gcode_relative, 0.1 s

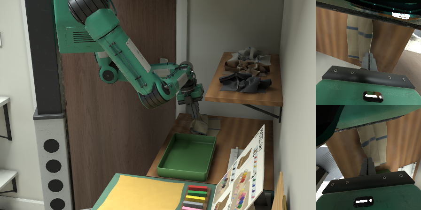R 523 54 881, 25 -10 -96, 90 -35 27, 2. L 555 158 871, 26 -10 -96, -90 34 -28, 2. Base. Camera 113 -1744 1629, 12 93 -35, 99 -13 -1

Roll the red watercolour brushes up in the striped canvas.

T1 G91 G1 X0.2 Y-0.1 Z1.0 A0.0 B0.0 C0.0 S0.0
T2 G91 G1 X0.0 Y0.0 Z0.0 A0.0 B0.0 C0.0 S0.4
